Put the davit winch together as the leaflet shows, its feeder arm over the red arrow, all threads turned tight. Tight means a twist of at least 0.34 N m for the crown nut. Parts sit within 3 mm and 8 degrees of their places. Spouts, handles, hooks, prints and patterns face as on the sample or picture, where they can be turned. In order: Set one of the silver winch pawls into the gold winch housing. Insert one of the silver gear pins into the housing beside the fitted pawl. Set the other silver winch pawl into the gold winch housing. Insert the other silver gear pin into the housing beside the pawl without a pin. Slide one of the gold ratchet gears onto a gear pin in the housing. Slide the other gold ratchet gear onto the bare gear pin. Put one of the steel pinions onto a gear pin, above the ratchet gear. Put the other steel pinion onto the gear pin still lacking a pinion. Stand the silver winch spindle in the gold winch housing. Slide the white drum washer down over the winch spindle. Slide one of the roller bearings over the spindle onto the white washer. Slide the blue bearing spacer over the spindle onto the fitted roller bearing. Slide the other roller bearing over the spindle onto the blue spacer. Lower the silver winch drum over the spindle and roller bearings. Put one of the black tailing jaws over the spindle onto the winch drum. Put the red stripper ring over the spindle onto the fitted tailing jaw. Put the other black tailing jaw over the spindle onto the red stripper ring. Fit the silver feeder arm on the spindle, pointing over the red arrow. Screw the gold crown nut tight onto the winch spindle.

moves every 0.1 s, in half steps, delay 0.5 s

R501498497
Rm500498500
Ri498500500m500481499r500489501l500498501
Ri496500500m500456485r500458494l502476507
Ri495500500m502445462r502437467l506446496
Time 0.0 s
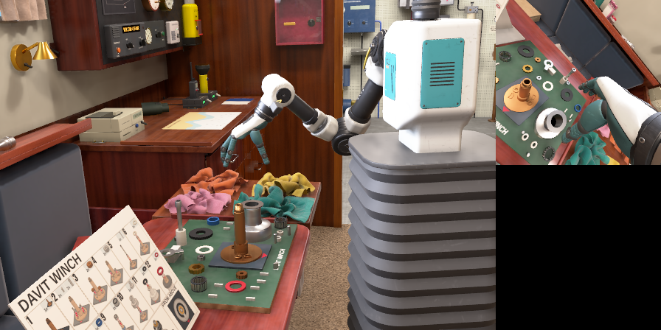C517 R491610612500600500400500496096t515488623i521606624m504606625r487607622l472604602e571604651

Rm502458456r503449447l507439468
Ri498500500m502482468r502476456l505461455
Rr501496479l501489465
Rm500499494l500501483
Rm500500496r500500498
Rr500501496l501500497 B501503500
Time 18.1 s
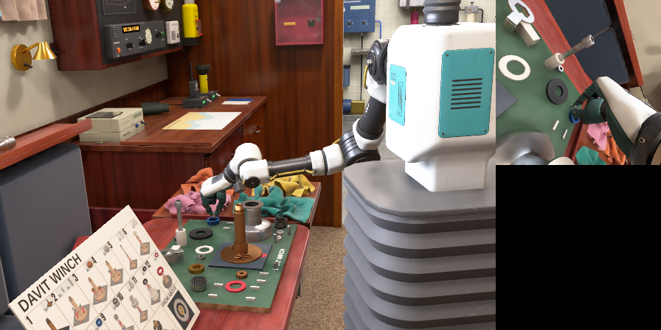C517 R464652624498594534401494512000t515539625i516555626m506544569r490541561l478540555e568602593

R491490478500540500500
R494494476502538499500
R496498476502540499500
R499502477502540499500
R503504477500540500500
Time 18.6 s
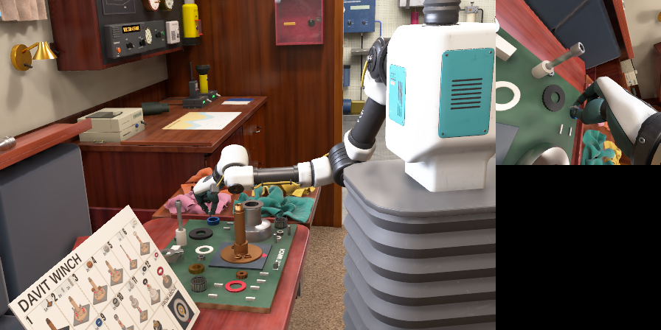C517 R462650620510594533411494546000t515539625i516555626m506544569r490541561l478540555e558607580

R506510478500540500500
R507512480502538499500
R509514481502538499500
R512518482502540499500
R514520486500540500500
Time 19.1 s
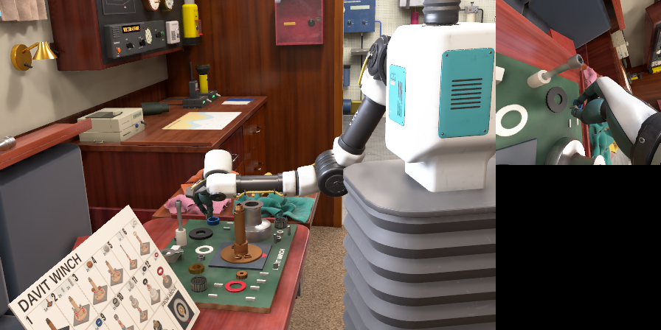C517 R461651614522594527435493576000t515539625i516555626m506544569r490541561l478540555e547608569

R515524485500538500500
R518524486500538500500
R519526488502532499500
R516524491502526499500
R512520493500516500500
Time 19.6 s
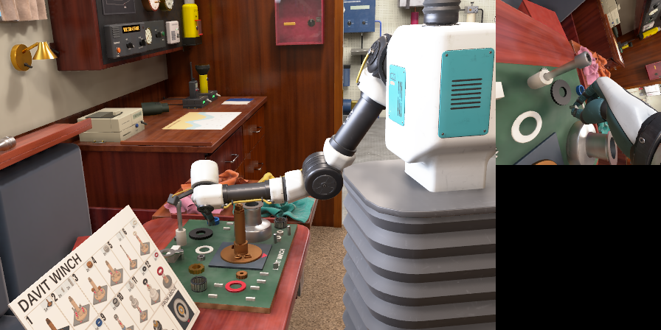C517 R464656609530594519464493593000t515539625i516555626m506544569r490541561l478540555e538606561

R508514494500508500500
hold
hold
hold
hold
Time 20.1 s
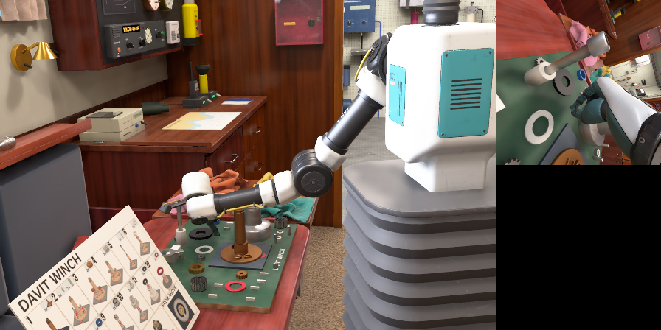C517 R467663607534593512485493599000t515539625i516555626m506544569r490541561l478540555e532603558

hold
Rt502506498i501495498
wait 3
R504498498501502502500
R504498498502502504500
R504500498502500504500
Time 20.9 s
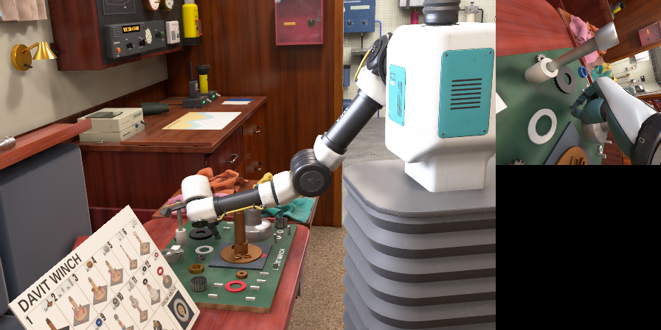C517 R467663607534593512486493599000t515539625i516555626m506544569r490541561l478540555e532603558

R504502498502500504500
R504504498
R504504498
R502502499
hold
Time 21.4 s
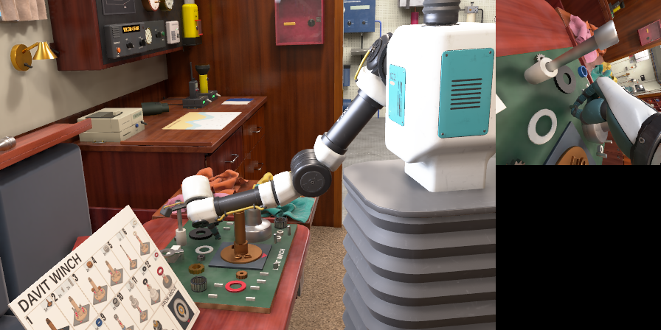C517 R468664607533594512487492599000t515539624i516555626m506544569r490541561l478540555e533604558

hold
hold
R502498499500498500500t500502499i500497499
R502498499502496499500t501500500i500499500
Rt500498500i500502500
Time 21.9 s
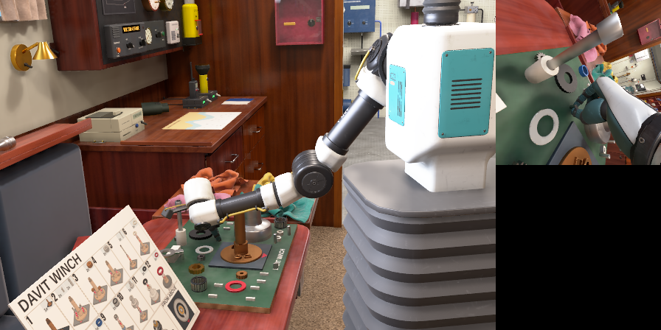C517 R468665607532594513487491599000t515539624i516555626m506544569r490541561l478540555e533604557

R503498497500498500500t500496500i499504500
Rt500489500i499511500m500500501r500500501l500500501
R503494497t500486500i499512500m500500502r500500502l500500502
R502486499500502500500t500486500i499508500m500500502r500499503
R502478499m500500502r500499503l500500502
R504470498t500499500m500500502r500500502
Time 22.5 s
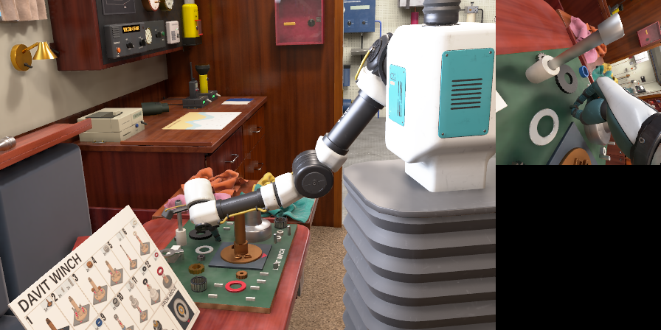C517 R468665607532594514485491598000t515538625i516557626m506544569r490541561l478540555e533604557

R507470497501498502500t500503500m500500502r500500502
R514476496500492504500t500504500m500500502
R522482495499482507500i500499500m500500502l501499501
R526486494498474510500
R527484491496468510500
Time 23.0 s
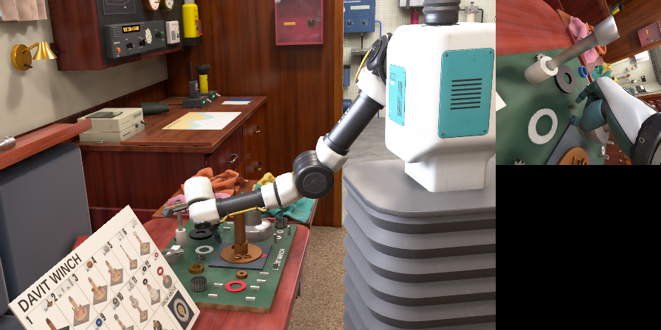C517 R468663607532594513486491599018t515522624i515568626m506544571r490540564l478540558e534605558

R521480489494464511500
R514480488495464513500
R504480490495462513500
R497482493492462512500
R491486495491462510500
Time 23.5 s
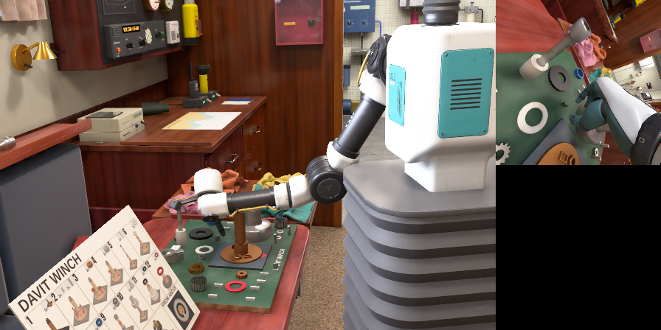C517 R472659606525596516473491596014t515526624i515567626m506543574r490540566l479539559e548611561

R490488496491464510500
R488490496489464511500
R488492498489462509500
R489494500489462509500
R487494501489462509500
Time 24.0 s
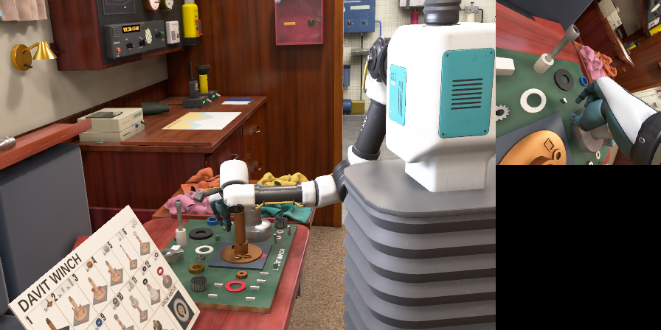C517 R473655604509598516444492583014t515526624i515567626m506543574r490540566l479539559e563613569

R487496501488462507500
R487498501487462505500
R488500503487464505500
R489500505487464505500
R492504508486464504500
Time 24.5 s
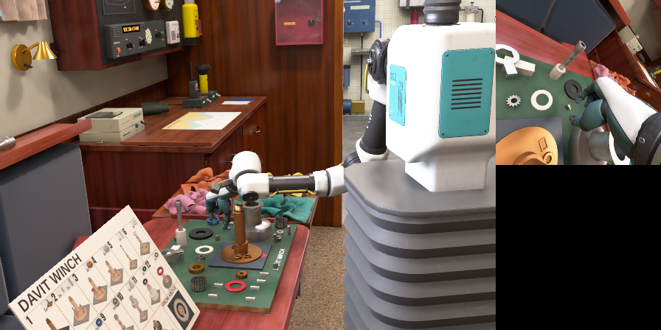C517 R469653603496600507419493559014t515526624i515567626m506543574r490540566l479539559e571609581

R495506509486462504500
R500508511486462504500
R504508509486462502500
R506508510487464499500
R508508508487464499500
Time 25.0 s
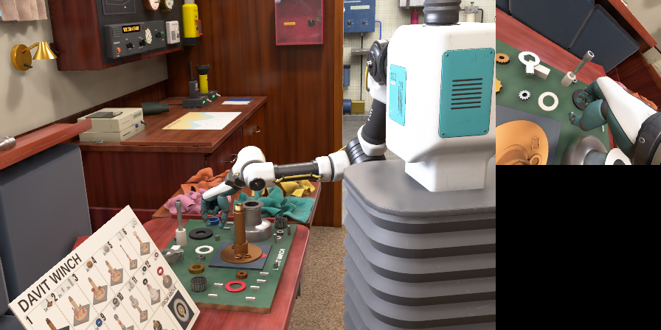C517 R466654604492600495406494534014t515526624i515567626m506543574r490540566l479539559e573602593

R509508507489470500500
R509506505491476499500
R505506502493484499500
R504508498
hold
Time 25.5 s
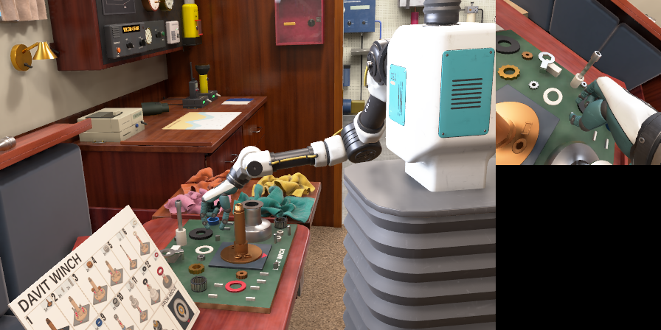C517 R467657607496598480400496499014t515526624i515567626m506543574r490540566l479539559e570593602

R503500497500498500500
hold
hold
hold
hold
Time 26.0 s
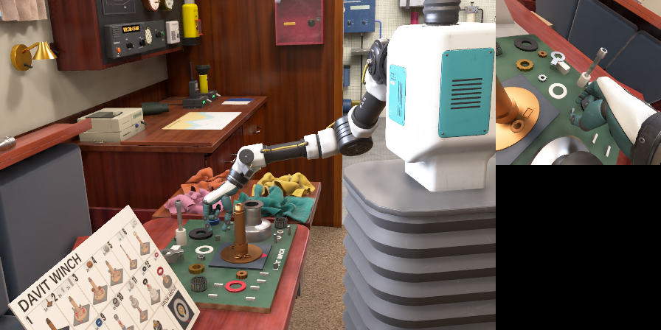C517 R468660608499597475401496488014t515526624i515567626m506543574r490540566l479539559e567592603

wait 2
R497506499
R496516500502502499500
R496522500
R499520498
R501510497
R501502497
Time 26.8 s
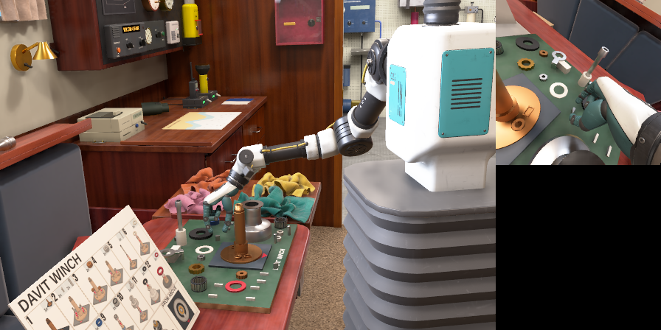C517 R468660608499597475401495487014t515526624i515567626m506543574r490540566l479539559e566592603

hold
hold
Rt500504500i501494500
hold
Rt500504500i500494500
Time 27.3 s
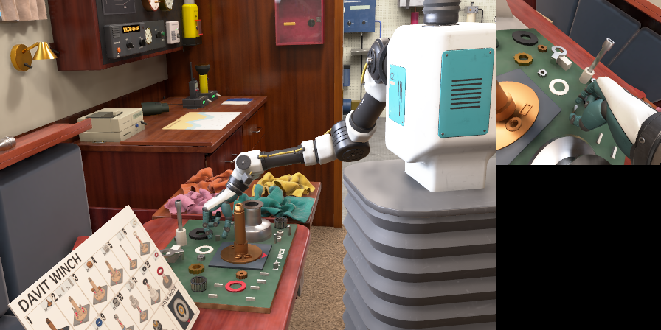C517 R467665608499597476401496488014t515526624i515567626m506543574r490540566l479539559e564594600

Rt500504500i500494500
Rt500504500i500494500
Rt500504500i501493500
Rt500502499i501496498
Rt500504499i501495498m500500498r500501498l500500499
Rm500500497r500500497l500500497
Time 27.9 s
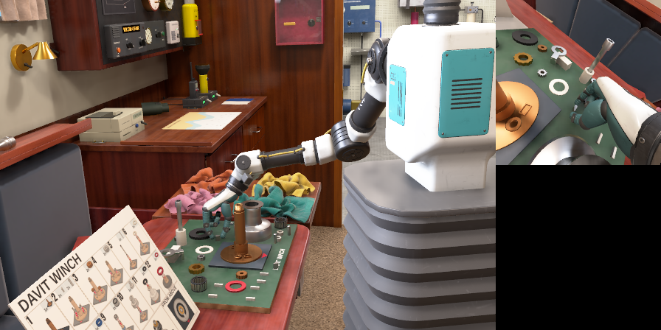C517 R467665608499597476401496488006t515531624i515560626m506543574r490540566l479539559e564595600

Rm500500497
Rm500500497r500500497
hold
hold
R501488497m500500498r500501499l500501499
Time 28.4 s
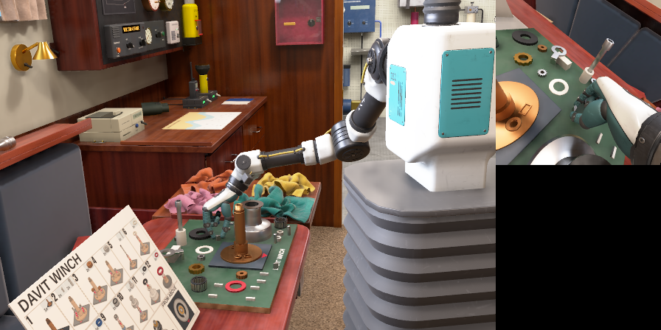C517 R467665608499597476401496488004t515531625i516557626m506544572r490540564l479539557e564594600

R501480497
R505472491501500497500
R510470483500502496500
R520464466501502493500
R530464448502502488500
R540472429504504483500
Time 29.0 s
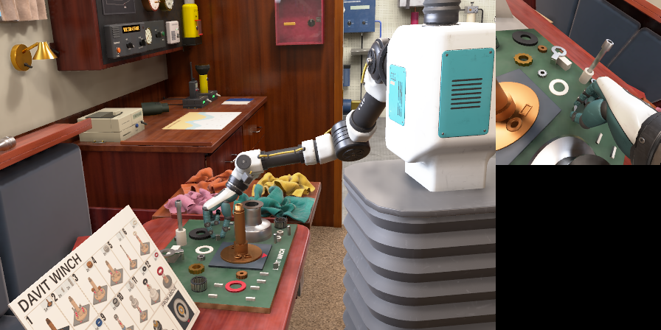C517 R467662608499597476401496488004t515531625i516557626m507544568r490541561l478540555e565594601

R544482423503506481500t501505499
R537498433503504486500
R529510449502502490500
R517516469
R507514486498500496500
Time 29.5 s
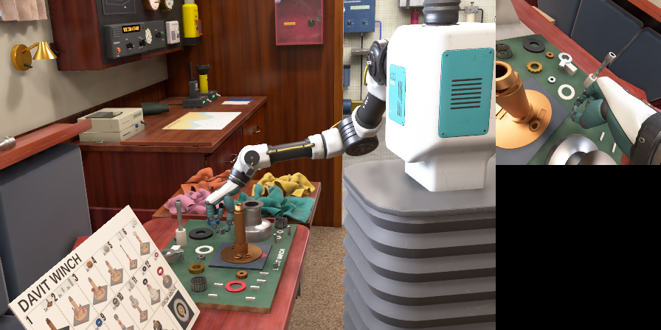C517 R473656598506597477401504489004t515531625i516557626m507544568r490541561l478540555e572592604

R502508495
hold
hold
hold
hold
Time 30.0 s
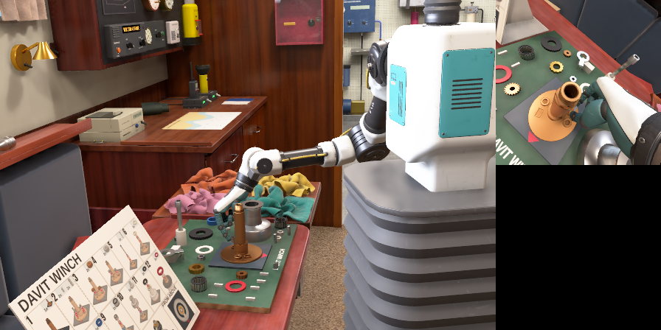C517 R480658588514597478401512492004t515532625i516558626m507544568r490541561l478540555e577597599

hold
R498498501
hold
hold
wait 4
R501498497501498502500
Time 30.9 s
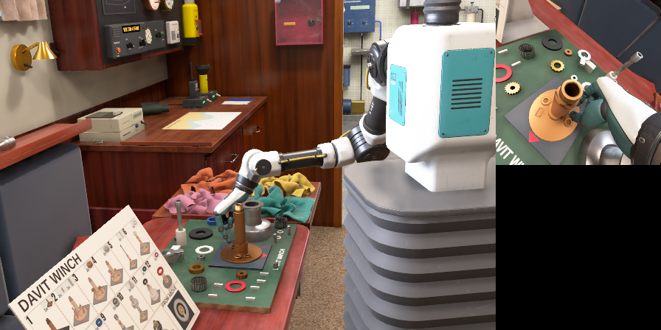C517 R480659588514597478401512492004t515532625i516558626m507544568r490541561l478540555e576597599

R503500497501494502500
R504502498501492502500
R504502498500492500500
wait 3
R501498497500498500500
hold
R502500499
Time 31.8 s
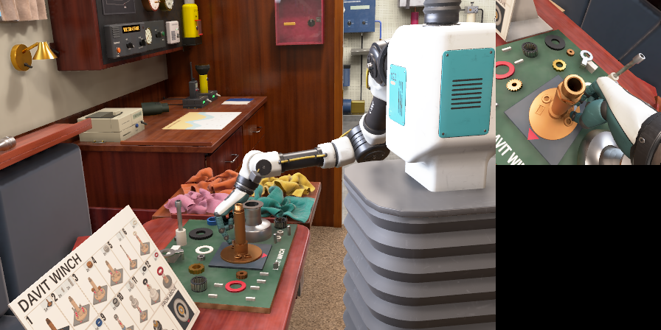C517 R480659588514597479402511487004t515532625i516558626m507544568r490541561l478540555e576597599

R500502500
hold
R499502498
R498500496
R498500496501500502500
R498500496500500504500
